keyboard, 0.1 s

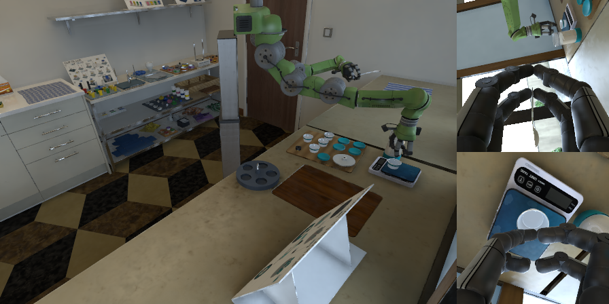R 702 663 966, 0 100 0, 24 0 97, 0, tips 1 -1 145, 18 13 113, -18 11 109, -18 -11 111. L 714 488 1535, 6 5 -100, 21 98 6, 0, tips 18 7 146, 18 -6 146, -18 -7 146, -18 7 146. Base. Camera 759, -2 54 84, 100 5 0

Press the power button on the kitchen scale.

R> a5 r1 w2 e1 index 0 -1 -1
